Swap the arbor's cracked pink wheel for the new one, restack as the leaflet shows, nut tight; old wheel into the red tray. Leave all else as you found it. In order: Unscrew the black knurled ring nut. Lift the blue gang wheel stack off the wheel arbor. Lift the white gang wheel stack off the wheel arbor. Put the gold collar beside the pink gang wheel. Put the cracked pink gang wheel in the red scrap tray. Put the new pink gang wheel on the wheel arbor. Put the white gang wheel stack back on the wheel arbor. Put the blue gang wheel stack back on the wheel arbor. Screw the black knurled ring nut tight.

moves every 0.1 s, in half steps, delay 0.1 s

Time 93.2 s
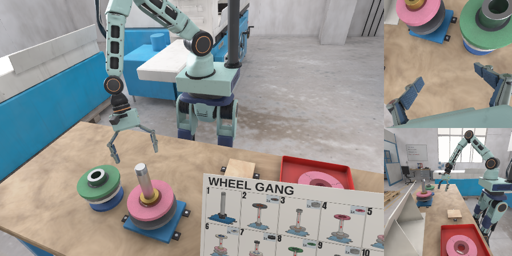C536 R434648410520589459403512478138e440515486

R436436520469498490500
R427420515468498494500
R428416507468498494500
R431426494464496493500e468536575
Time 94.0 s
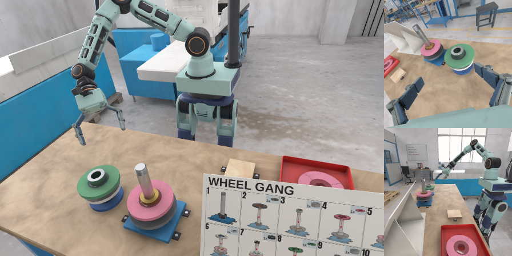C536 R406623411534555424406511466138e423530520

R482582438458498494500
R495592441463500495500
R503586447471500497500
R505570460480500499500
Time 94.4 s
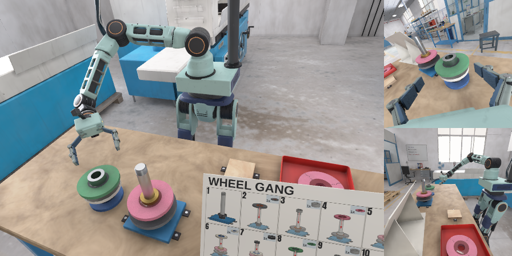C536 R401635401538531413408505462138e411565521

R503550471486500498500
R502526486
hold
hold
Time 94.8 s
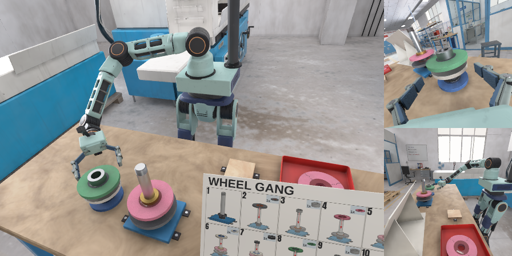C536 R401648393539517410408501460138e410582516

hold
hold
R504504485e501512498
R512510471e502516486
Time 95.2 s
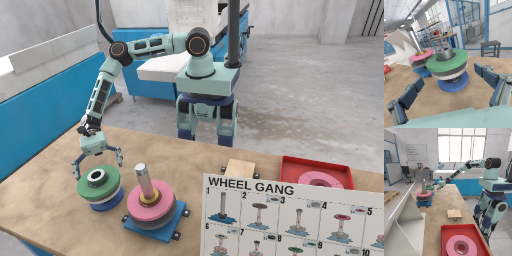C536 R402648393539518409408501461138e410582516

R516514459
R517514452
R519510450
R516504456
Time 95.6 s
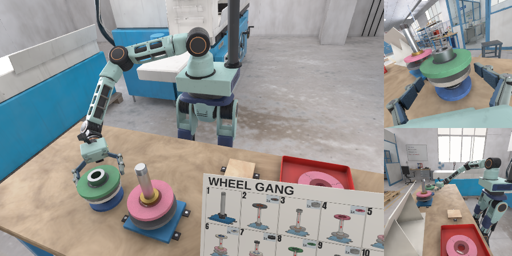C536 R405651385539518410408501461138e411586511

R514500465
R513500472
R507500482
hold
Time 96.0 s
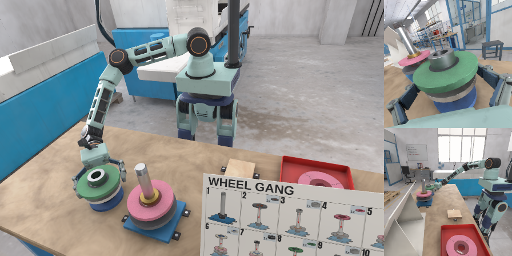C536 R408651376539518410408501461138e411587505

hold
R499500502500500500460
R500500500500500500460
R500500500500500500460
R500500500500500500460
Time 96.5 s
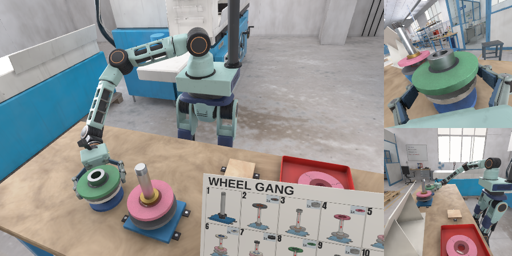C536 R408651376539518410408501461131e411587504

R500500500500500500490
R500500500500500500490
R500500500500500500490
R500494500
R500486500
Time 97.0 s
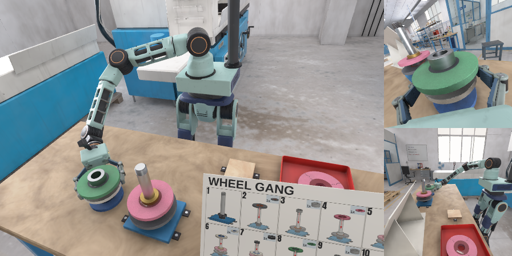C536 R408651376539518410408501461128e411587504

R501468498
R507444495
R517420486
R527406478
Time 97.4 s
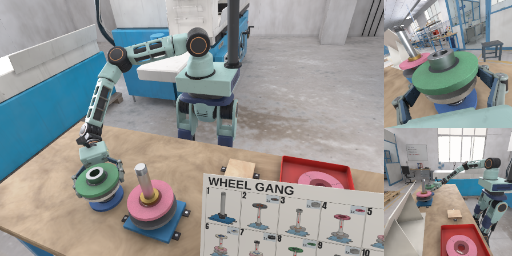C536 R409646376538518409408501461128e411583506

R533402470
R538404467
R544408464
R547408463e504460495
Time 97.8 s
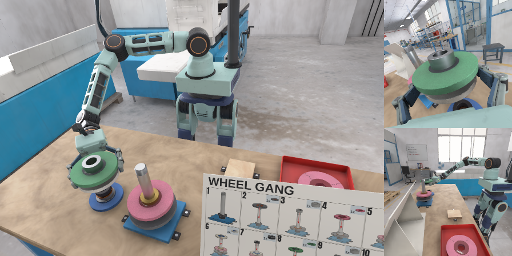C536 R415628369538519410408501461128e411570506

R552414466e505462494
R557416467e506462490
R568422469e508462491
R576434472e506474490
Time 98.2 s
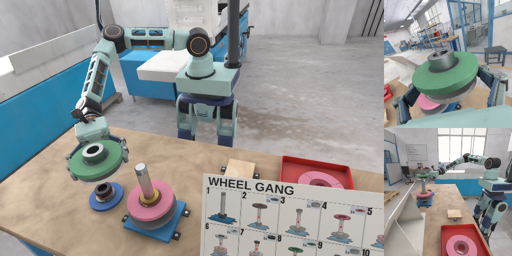C536 R425612362539518410408501461128e412561504

R588452480e502492494
R594470485e497516497
R589488491e493542496
R575502495e492554494
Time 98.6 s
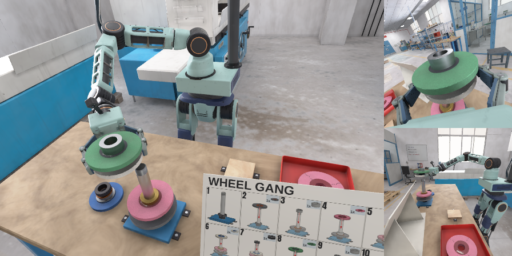C536 R445600356538519410408501461128e413559503

R545516499e494552495
R523520501e497540495
R506510502e500516497
Re501500496
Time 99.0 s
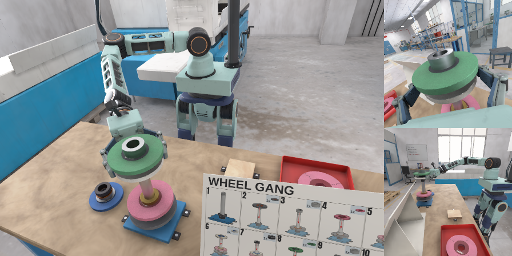C536 R456604354539518410408501461128e411570502

Re500496500
Re500498500
Re500496503
Re501494498
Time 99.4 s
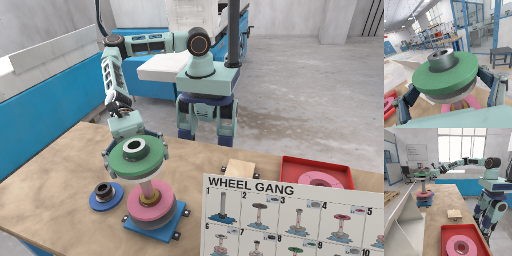C536 R456604355539518410408501461128e411570502

R500494503e501494496
Re500496500
Re500500500
Re500500500
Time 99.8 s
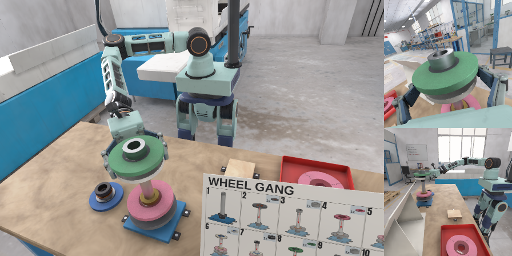C536 R456605354539518410408501461128e411570502

Re500494503
Re501492498
hold
hold
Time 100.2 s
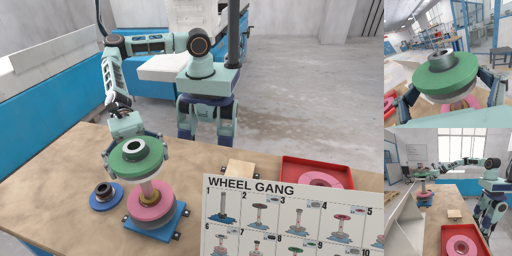C536 R456605355539518410408501461128e411570502

hold
hold
R500492506
hold
hold
